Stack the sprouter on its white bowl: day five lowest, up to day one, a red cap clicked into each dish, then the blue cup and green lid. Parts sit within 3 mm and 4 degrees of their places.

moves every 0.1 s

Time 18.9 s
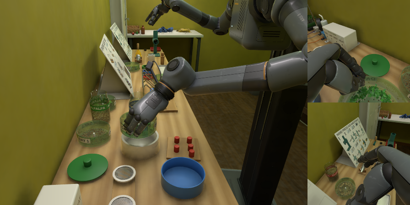C525 R497535613443582492486500599096t517487622i529606623m506607625r482607621e607538608 L488589397455587521543500590000t516459623i524448625m506448623r487452621e597528367

hold
hold
R500499501 L501506498504500499500
L503513495508500498500
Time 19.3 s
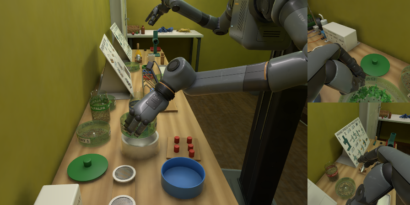C525 R497535612443582492486500599096t517487622i529606623m506607625r482607621e607538608 L488590397456586523543498590000t516459623i524448625m506448623r487453621e598528367

R501500500 L503513496
R501500500 L501509499
L500507499
L500505499
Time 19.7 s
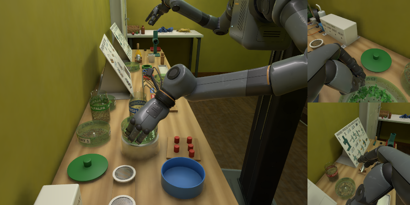C525 R497535612443582492486500599096t517487622i529606623m506607625r482607621e607539608 L489595396456586527543493590000t516459623i524448625m506448623r487453621e599529367

L500503500499500500500
L501502501497500501500
L501501502496500502500
L501500502496500502500
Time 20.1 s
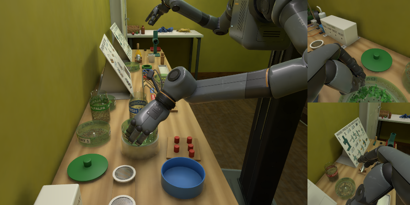C525 R497535612443582492486500599096t517487622i529606623m506607625r482607621e607539608 L489596396455586524543497590000t516459623i524448625m506448623r487453621e599531368

hold
L500500501
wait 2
Li498526486m500507496
hold
L501500499
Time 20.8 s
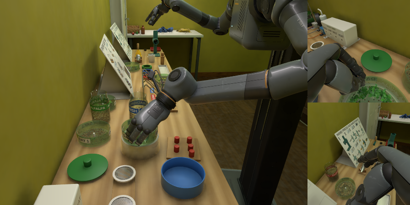C525 R497535613443582492486500599096t517487622i529606623m506607625r482607621e607539608 L489596396454586522543499590000t516460623i524449625m506448623r487453621e599532369

hold
hold
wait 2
Lt506472486i498520490m500505497r500504498
L500499500t502490496i499507497m500502499r500501499
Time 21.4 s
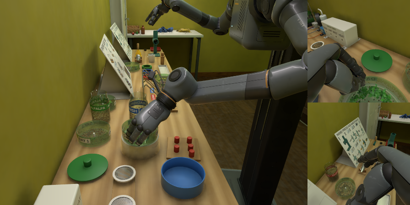C525 R497535613443582492486500599096t517487622i529606623m506607625r482607621e607539608 L489596396454586522543499590000t516460623i524448625m506448623r487453621e599532369

L500498500t500501500i500499500m500499500r500499500
Lt500501500e498496498
Lt500501500i500498500m500498500r500498500
L500499500t500501500i500498500m500497500r500497500
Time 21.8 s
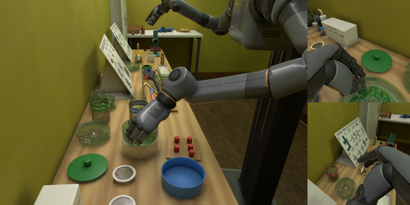C525 R497535613443582492486500599096t517487622i529606623m506607625r482607621e607539608 L489596396454586522543499590000t516463623i524446625m506446623r487451621e599531368

L500498499t500505499i501493499m500494500r499493500
L500496499t500507500i501490500m500493501r499486501
L500495499t501506500i501492500m500494501r499489500
L500495499t501503501
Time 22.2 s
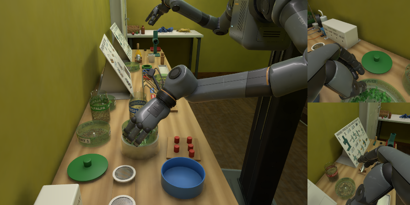C525 R497535613443582492486500599096t517487622i529606623m506607625r482607621e607539608 L489594396454586522543499590014t517469623i525437625m506439624r486439621e599530368

L500494500
L500492500m500499500r500499500
L500491500
L500494500
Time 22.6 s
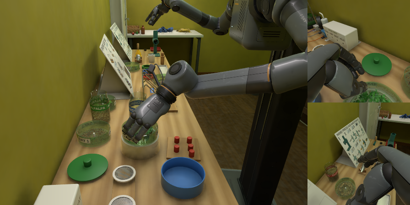C525 R497535613443582492486500599096t517487622i529606623m506607625r482607621e607539608 L489590396454586522543499590016t517469624i525437625m506438624r486437621e599528367

hold
hold
L500496500
L500490500t500502500i500498500m500497500r500497500
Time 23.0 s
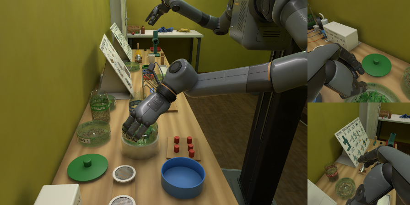C525 R497535612443582492486500599096t517487622i529606623m506607625r482607621e607539608 L489589396454586522543499590016t517469624i525437625m506438624r486437621e599527367

L502484500499500499500t500507500i501494500m500493500r499493500
L507480501498501498500e501481494
L521486503495503494500e505473492
L536496505492504489500i500498500e507469492
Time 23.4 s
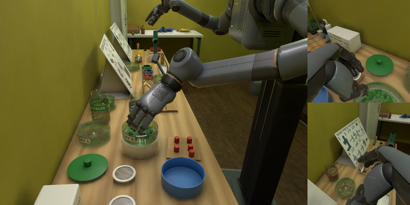C525 R497535613443582492486500599096t517487622i529606623m506607625r482607621e607538608 L496583396461590519545501589028t517476624i526431625m506431624r485431621e600519364

L543501506490505487500
L545505507490506486500
L542512506490506486500e502481498
L539519505489506486500e497490499
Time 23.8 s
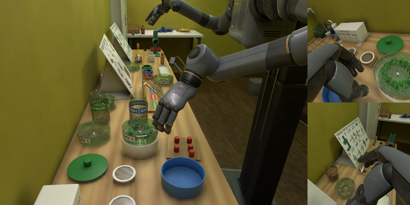C525 R498534613443582492486500599096t517487622i529606623m506607625r482607621e607538608 L515587398481598507553505584029t517476624i526430625m506431624r485430621e603509362

L535526505490506486500
L531529505491505486500
L524525504492504489500
L518519503494503492500
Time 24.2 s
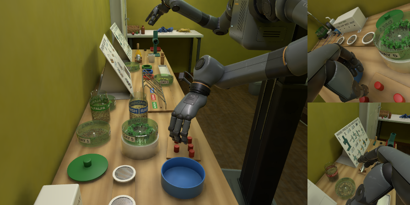C525 R497535613443582492486500599096t517487622i529606623m506607625r482607621e607539608 L528598400499600494560506580029t517476624i526430625m506431624r485430621e602514363

L510511501
hold
hold
hold
L495506504
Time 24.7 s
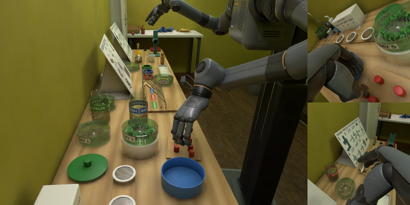C525 R497535613443582492486500599096t517487622i529606623m506607625r482607621e607539608 L530600400501600493561505579029t517476624i526430625m506431624r485430621e602516363

L491512509
L490516509
L492518507
L496517504
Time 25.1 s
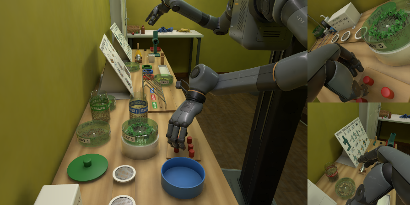C525 R497535613443582492486500599096t517487622i529606623m506607625r482607621e607539608 L526606403501600493561505579029t517476624i526430625m506431624r485430621e600526366

L499513502
L501507500
hold
hold
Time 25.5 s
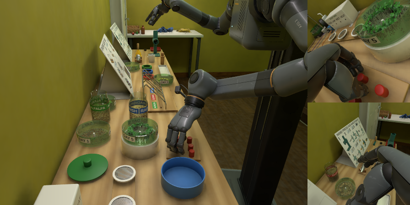C525 R498535613443582492486500599096t517487622i529606623m506607625r482607621e607539608 L526610404501600493561505579029t517476624i526430625m506431624r485430621e600529367

Lt500496500i500503500m500502500r500503500
Lt500494500i499506500m500508500r500505500
Lt500494500m500505500
L500500500t500495500i499506500m500505500r500505500
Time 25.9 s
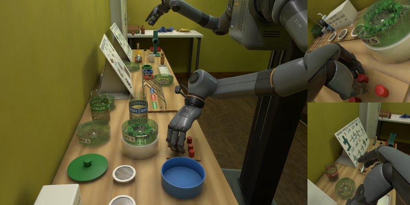C525 R497535613443582492486500599096t517487622i529606623m506607625r482607621e607539608 L526610404501600493561505579018t517471624i525436625m506436624r486435621e600529367

Lt500496500i500505500m500504500r500505500
Lt500497499i500503499m500501500
Lt501487496i499508497m500504499r501506500
Lt502483494i499509496m500504498
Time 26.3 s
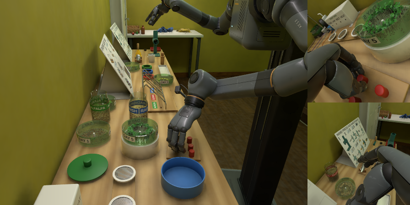C525 R497535613443582492486500599096t517487622i529606623m506607625r482607621e607539608 L526610404501600493561505579011t517467623i525439624m506440624r486441621e600529367

Lt502485495i499509497
Lt502486496i499510497r500502500
Li499511497m500503499
hold
